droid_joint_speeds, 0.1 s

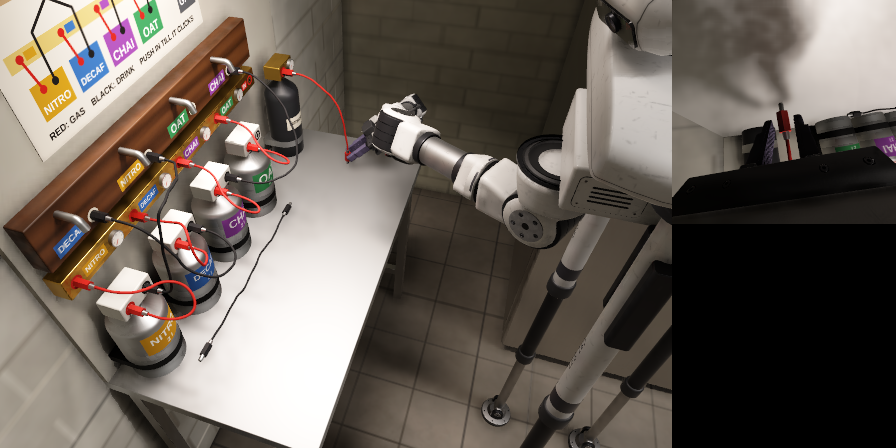R joints 28 86 118 64 -54 -90 54, 728 -455 39, 71 30 -63, -39 92 -1, 28. Torso joints 647. Base. Camera 357 671 987, 25 -64 -73, -95 -32 -4

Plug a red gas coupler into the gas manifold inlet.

[0.00, 0.00, 0.00, 0.00, 0.00, 0.00, 0.00, 1.00, 0.000, 0.000, 0.000, 0.00]
